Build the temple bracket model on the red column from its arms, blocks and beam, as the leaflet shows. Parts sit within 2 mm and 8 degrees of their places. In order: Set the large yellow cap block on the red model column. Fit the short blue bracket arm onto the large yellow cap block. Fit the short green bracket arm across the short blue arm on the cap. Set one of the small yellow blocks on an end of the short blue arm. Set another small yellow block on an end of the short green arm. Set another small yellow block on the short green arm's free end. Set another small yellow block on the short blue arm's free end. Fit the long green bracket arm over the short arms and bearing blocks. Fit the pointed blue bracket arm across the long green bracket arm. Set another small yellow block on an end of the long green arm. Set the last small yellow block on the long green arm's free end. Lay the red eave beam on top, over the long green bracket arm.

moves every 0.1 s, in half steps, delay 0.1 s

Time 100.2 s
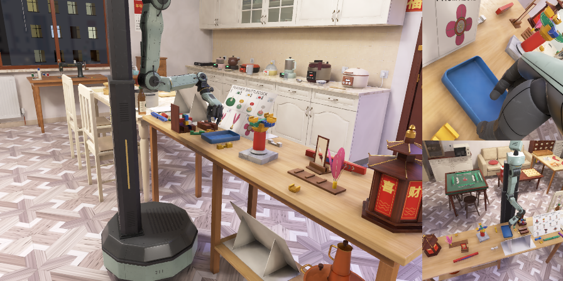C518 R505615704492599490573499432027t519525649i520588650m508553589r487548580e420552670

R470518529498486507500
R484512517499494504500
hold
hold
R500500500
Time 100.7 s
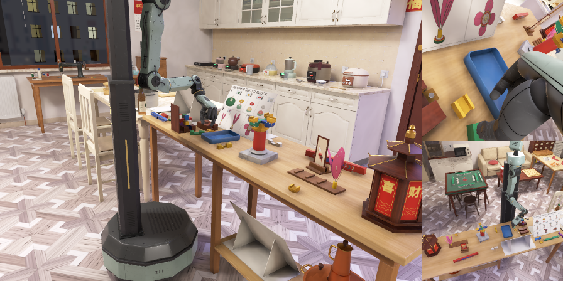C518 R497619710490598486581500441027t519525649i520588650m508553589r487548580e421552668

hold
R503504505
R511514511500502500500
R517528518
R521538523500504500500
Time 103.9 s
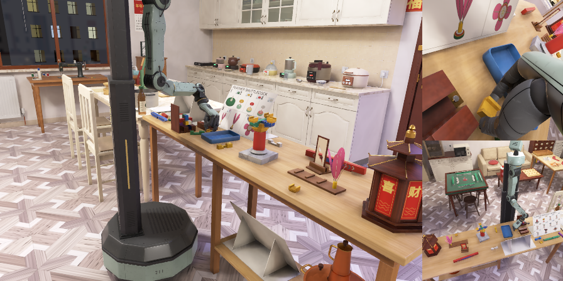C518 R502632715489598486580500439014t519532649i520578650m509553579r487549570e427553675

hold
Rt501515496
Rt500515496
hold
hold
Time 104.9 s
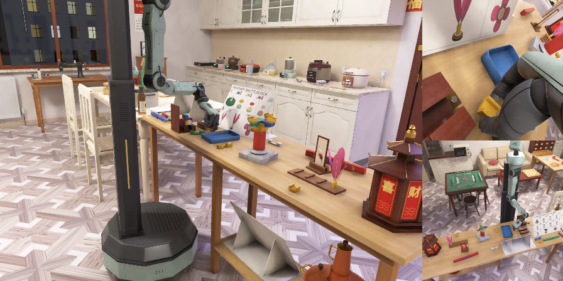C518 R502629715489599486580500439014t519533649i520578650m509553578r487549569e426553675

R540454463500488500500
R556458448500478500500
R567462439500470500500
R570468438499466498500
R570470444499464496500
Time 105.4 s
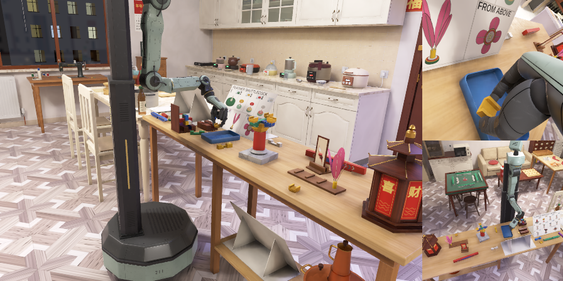C518 R515618703491599485590502455014t519533649i520578650m509553578r487549569e421553672

R562472446499462498500
R547472444499464498500
R536470441499466496500
R528468441499468496500
R524468444499468498500
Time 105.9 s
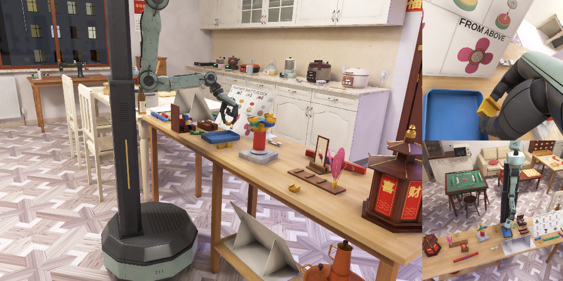C518 R529610687497599484599501488014t519533649i520578650m509553578r487549569e417553676

R522468444499468498500
R522468442498468499500
R521468440498468499500
R521468440499466498500
R521466439500466500500
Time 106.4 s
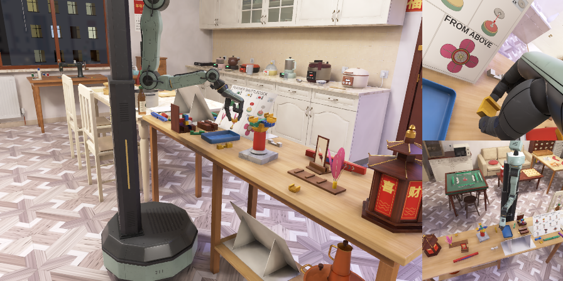C518 R535601671503599483598500519014t519533649i520578650m509553578r487549569e419553680

R523462432498464501500
R526458425498460501500
R528456418498458501500
R530452409499458502500
R531448405499458502500
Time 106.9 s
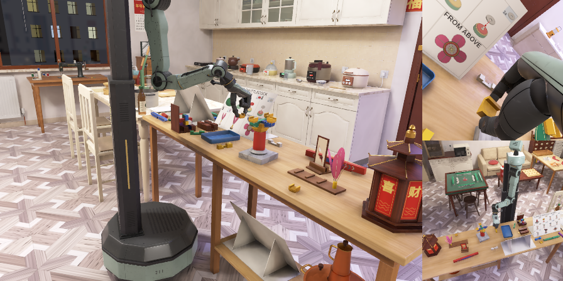C518 R542590651510598485584500554014t519533649i520578650m509553578r487549569e436553677

R533448406501462502500
R529456416501470502500
R524466427499480502500
R517482448499490502500
R511502470
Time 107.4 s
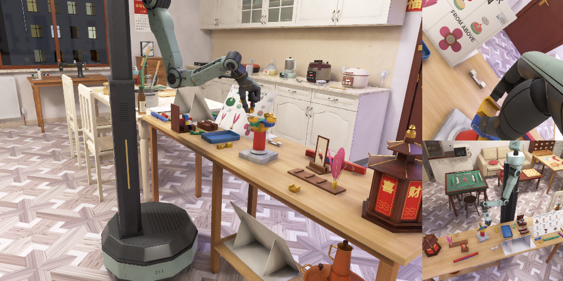C518 R550578628513598489566500575014t519533649i520578650m509553578r487549569e459547658

R505512488
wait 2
R500500500
hold
R500502500500498500500
R500504500
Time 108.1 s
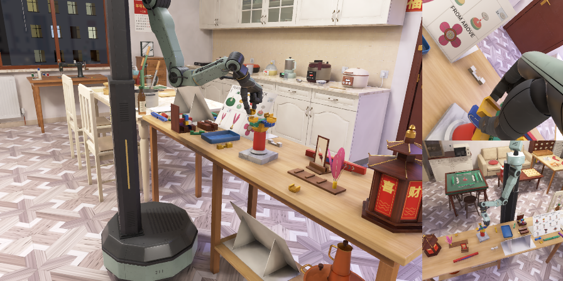C518 R551580625513599488565501576014t519533649i520578650m509553578r487549569e462546655

R499506498502500499500
R499508498
R500510500
R501510502
R500508500
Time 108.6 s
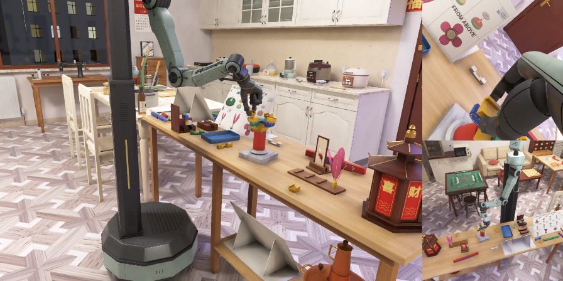C518 R551582625513599489565500576014t519533649i520578650m509553578r487549569e462546655

R499508498500498500500
R499508498
hold
hold
hold
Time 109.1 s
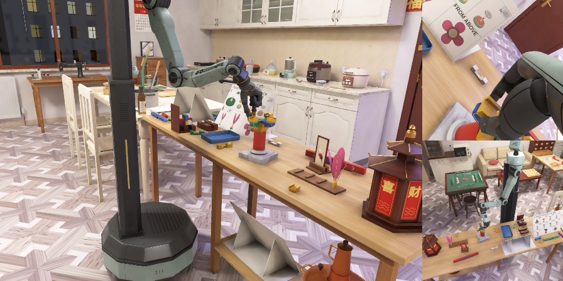C518 R551584625513599490564500577014t519533649i520578650m509553578r487549569e462546655

Rt501507498i501492498
Rt500501500i500499500
Rt500499500i500501500
hold
Ri500501500
Rt500499500i500501500
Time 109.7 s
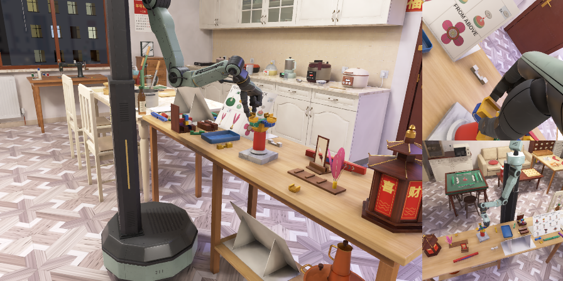C518 R551583625513599490564500577017t519530649i520580650m509553578r487549569e462546655

Rt500495500i499505500m500500501r500500501
Rt500492500i499508500m500501504r500500505
Rt500495500i499505500m499500507r500499507
Rt501499500m499500507r500500507
Rm500500503r500500505
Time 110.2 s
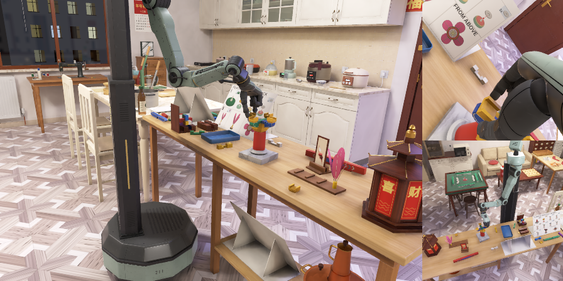C518 R551584625513599490564500577027t519524649i519587651m508553582r487548574e462546655

Rm500500503
R500492500m500500503
R498480501
R489466505m500500502
R474458513
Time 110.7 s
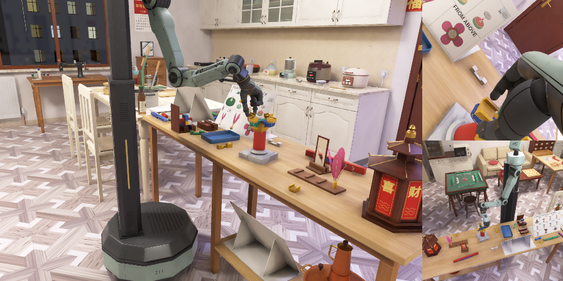C518 R551581625513599489564500577026t520525649i519588651m508553588r487548579e462545655

R454460521
R435466530
R432474533r500500501
R441480526
R455486518
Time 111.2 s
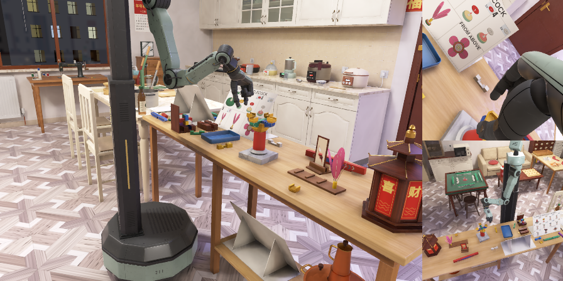C518 R538571631514598489564499576026t520525649i519588651m508552589r487548579e454549660

R471492514
R484496508
hold
hold
hold
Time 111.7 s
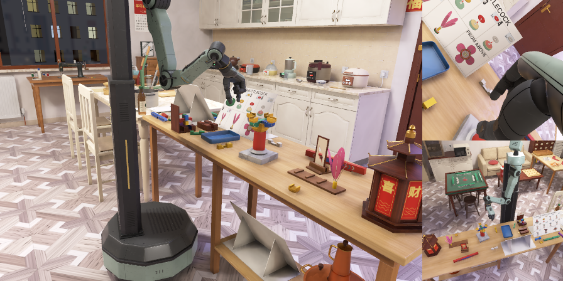C518 R530569634513599489564500577026t520525649i519588651m508552589r487548580e449551664

R500496500
R500484500e500484500
R500474500e500472500
R500474500e498472501
R498488501e498486501
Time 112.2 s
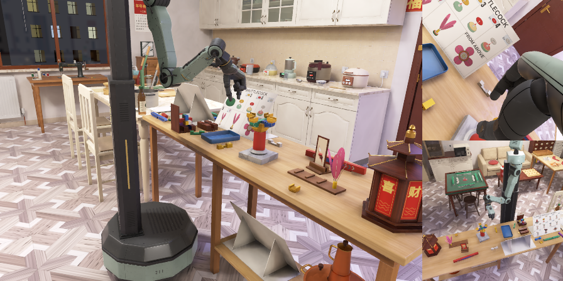C518 R531565634513599489564500577026t520525649i519588651m508552589r487548580e449547663

hold
hold
hold
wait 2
B500500503
B500500510
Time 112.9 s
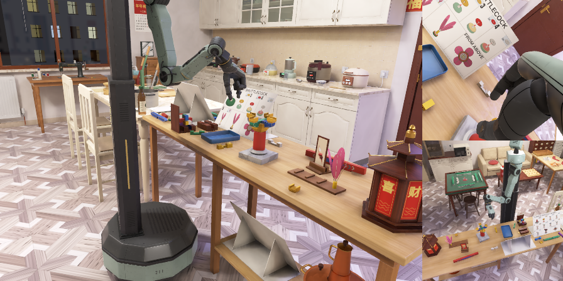C518 R530564634513599490564500577026t520525649i519588651m508552589r487548580e449546663

B500500519
B500500526
R501500502 B500500533
B500500540
R501500502 B500500546
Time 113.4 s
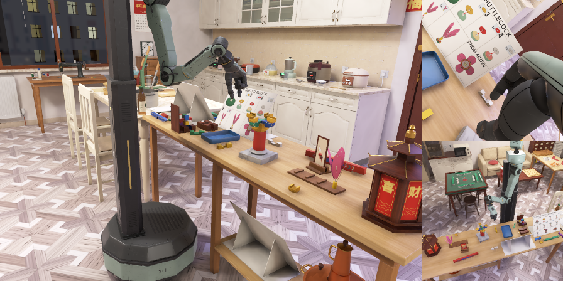C518 R533564643514599491558500581026t520525649i519588651m508552589r487548580e450546666

B500500552
B500500556
B500500560
B500500563
B500500565
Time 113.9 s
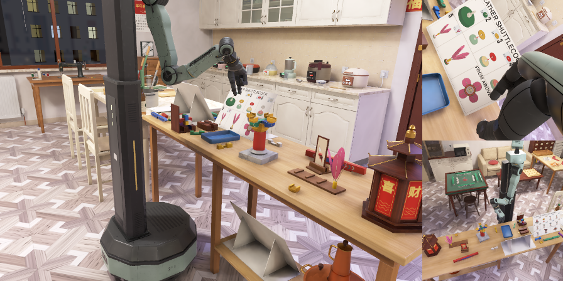C518 R537564669515599493541500591026t520525649i519588651m508552589r487548580e450546674

R499500502 B500500566
B500500567
B500500566
R500498500 B500500564
B500500562
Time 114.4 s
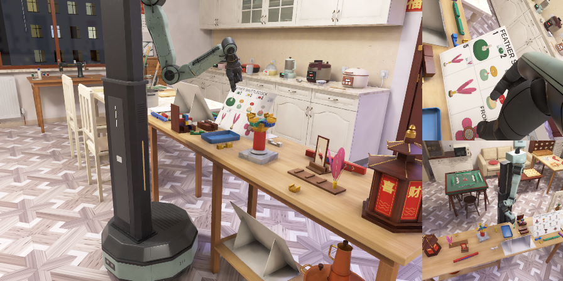C518 R533564700516599497516500599026t520525649i519588651m508552589r487548580e448546684

B500500558
B500500554
B500500549
B500500543
R501500498 B500500537
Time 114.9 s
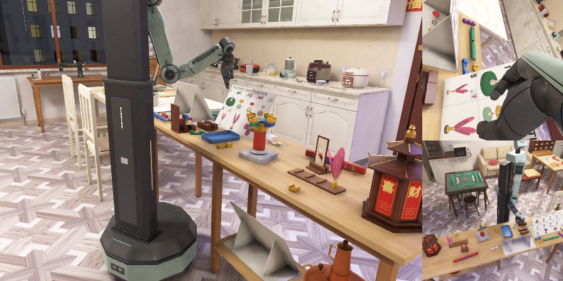C518 R525564726517599501495500600026t520525649i519588651m508552589r487548580e445546692

B500500530
B500500523
B500500515
B500500507
B505500501
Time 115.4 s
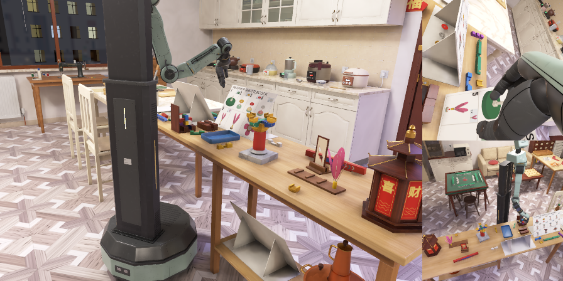C518 R519564737517599503484500599026t520525649i519588651m508552589r487548580e443546695

B516500499
B530500499
R504504507 B541500500
B547500500
B548500500
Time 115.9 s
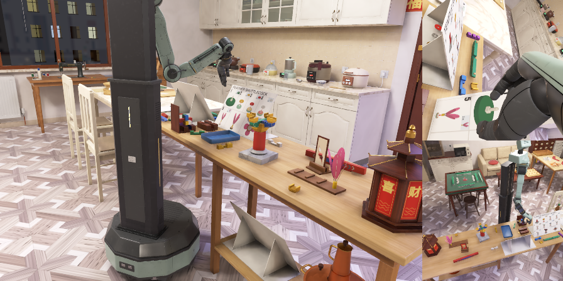C518 R522564748517599504484499599026t520525649i519588651m508552589r487548580e447546706

B543500500
B533500500
B519500500
B507500498
B501500491
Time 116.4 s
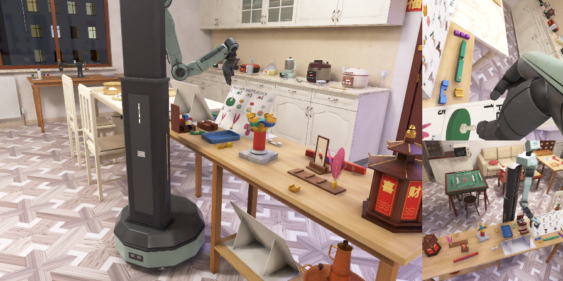C518 R530565768516599503484500599026t520525649i519588651m508552589r487548580e455546725

B499500479
B499500466
B500500455
R502500499 B500500448
B500500443
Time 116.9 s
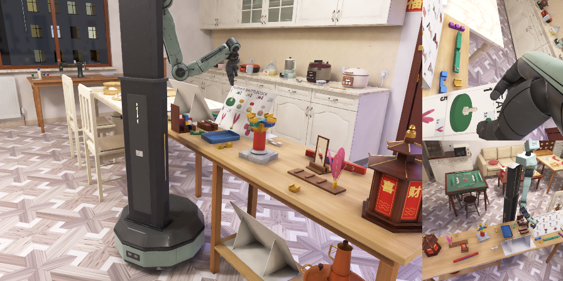C518 R536564757517599501494500600026t520525649i519588651m508552589r487548580e457546722

B500500441
B500500442
B500500446
B500500454
B500500463
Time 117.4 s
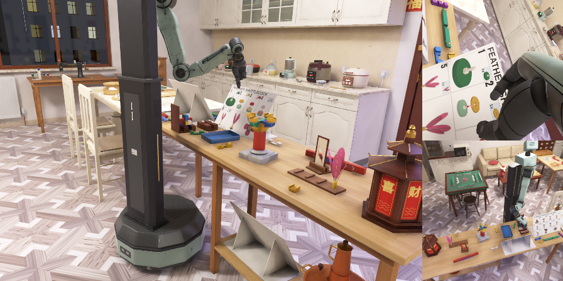C518 R545564731517599498515500599026t520525649i519588651m508552589r487548580e460546714

B500500474
B500500487
R499500504
hold
R501500502
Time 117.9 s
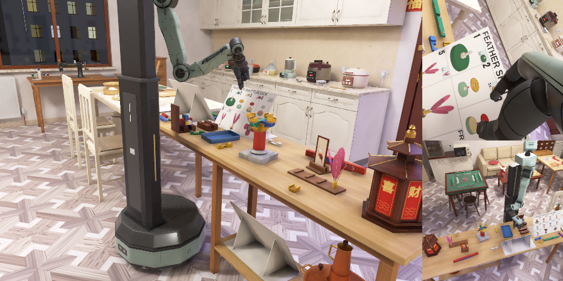C518 R547564721516599497523499597026t520525649i519588651m508552589r487548580e461546711

hold
hold
R489504513500502500500
R478508533499504498500
R466510552498506499500
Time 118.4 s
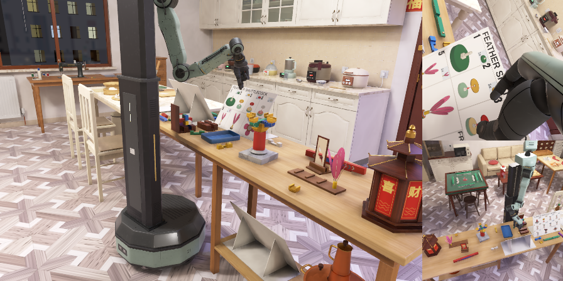C518 R546565722516599496524500597026t520525649i519588651m508552589r487548580e460546711

R456516568496510499500
R447522582495512497500
R442524592497514497500
R447524589497514497500
R453522581497514495500
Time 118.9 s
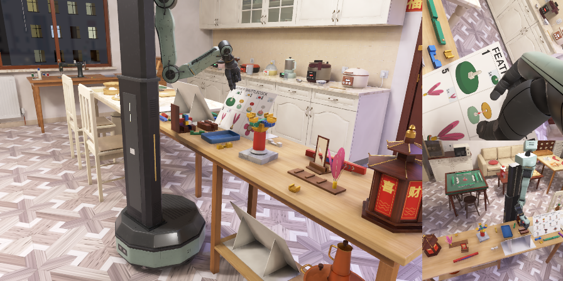C518 R534569742517598491533503594026t520525649i519588651m508552589r487548580e441548717

R458522577497514497500
R462522574497514497500
R465522571497514497500
R465522569497514497500
R467522571498514499500
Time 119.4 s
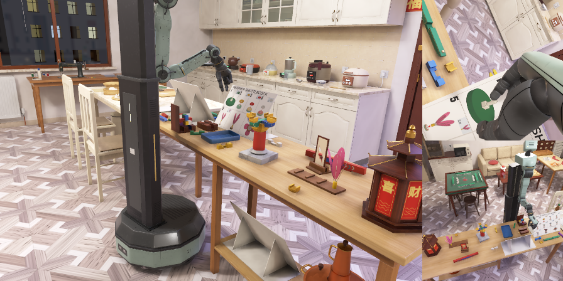C518 R523575762518597483546507588026t520525649i519588651m508552589r487548580e429548713

R467524571498512499500
R468526573496514499500
R468528575496514499500
R469528579496514499500
R469534585496516499500
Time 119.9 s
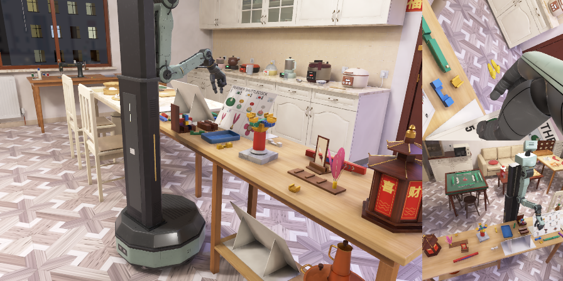C518 R514582782517596475558511580026t520525649i519588651m508552589r487548580e432548712

R467542594496518499500
R469548599494518500500
R471552601494518500500
R476554595494518500500
R480556590496516499500
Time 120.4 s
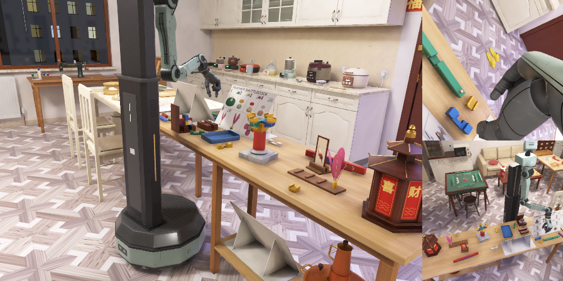C518 R505594807513593466572515568026t520525649i519588651m508552589r487548580e442548727

R485554585498514501500
R488550578498512501500
R488548571498510501500
R490544565499508502500
R492538556499506502500
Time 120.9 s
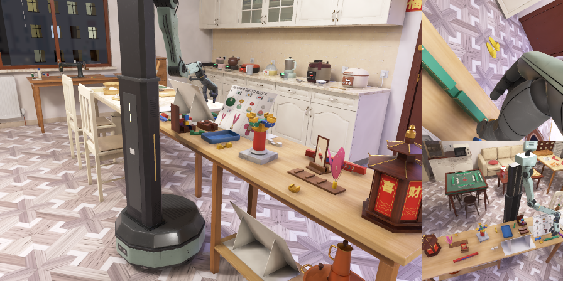C518 R501609830508591460580518557026t520525649i519588651m508552589r487548580e448542751

R494528541500504500500
R497516526502502499500
R499506511
hold
hold
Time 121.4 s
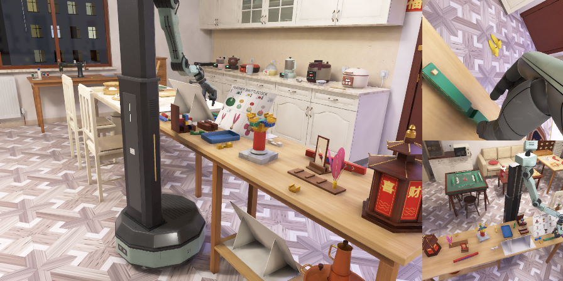C518 R500616840506591458582519554026t520525649i519588651m508552589r487548580e451536763

hold
hold
R499504502t500501500i501497500
R495514505t500504500i501496500
R492526508t500505499i501494499r500500499
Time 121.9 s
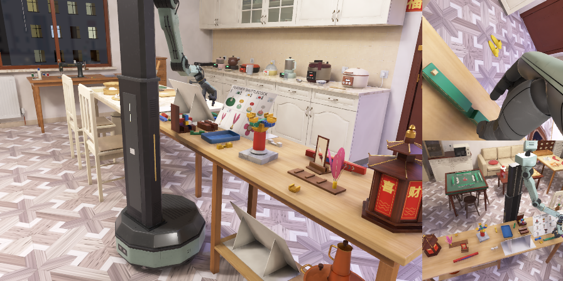C518 R499616840506591459582519554025t520525649i520587651m508552589r487548580e451537763

R492542508t500501500i500498500r499500500
R493554506t500501500
R497548505
R498538501
R498524501
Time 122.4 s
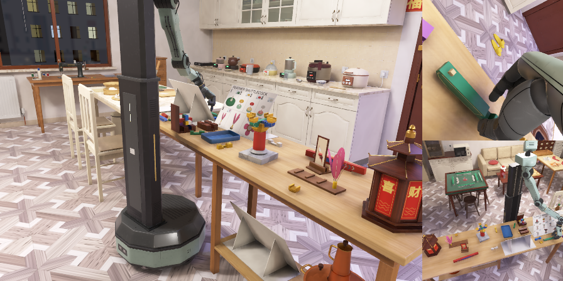C518 R498627841506591458582519554020t520529649i520584651m508552589r486548580e452533770

R500514500r501500500
hold
R499502498
hold
hold
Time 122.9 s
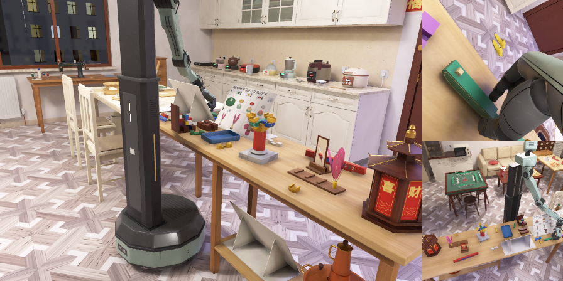C518 R498631842506591459582519554020t520529649i520584651m508552589r487548580e452531772

Rt500502500i500496499
Rt499505500i500493500
Ri500494500
Rt500505500i501495500
Rt500504500i501493500
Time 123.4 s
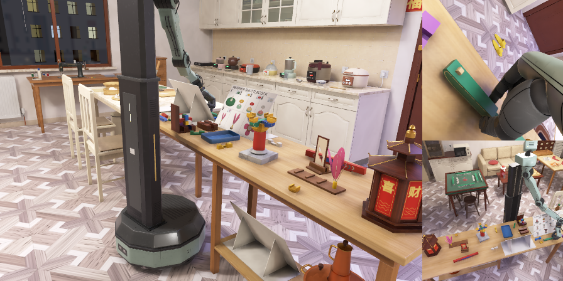C518 R498631841506591459582519554012t519533649i520577650m508552589r487548580e452531772

Rt500504500
Rt500504500i500494500
Rt501506499i501494498r500500499
Rt502516495i503484494m500500497r500500497
Rt503526490i505475489m500500496r500500496
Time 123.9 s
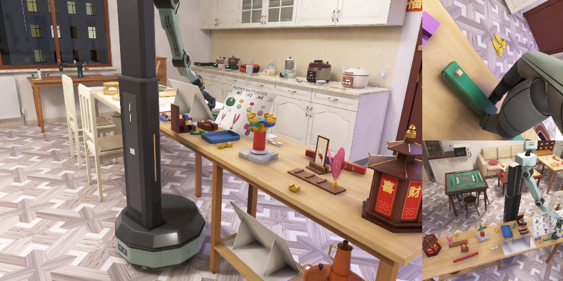C518 R498631842506591459582519554007t519536649i521572651m508553589r487548579e452531772

Rt503527490i505474489m500500496r500500496
Rt503527490i504473488m500500496r500500496
Ri499472488m500500496r500500497
Rt508524492m500500496r500500497
Rt510526491i505473489m500500496r500501497
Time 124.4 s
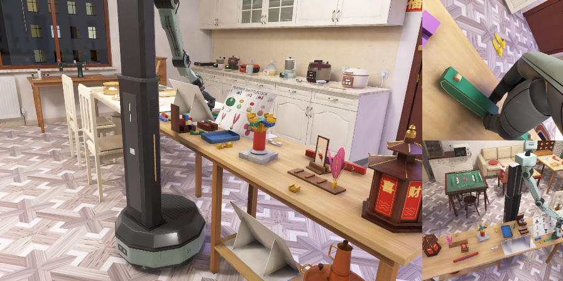C518 R498631841506591459582519554004t515539648i521571650m508553582r487548573e452531772

Rt511526491r500501497
Rt512526491i504474489
R500502500t511526491
hold
Ri494474488
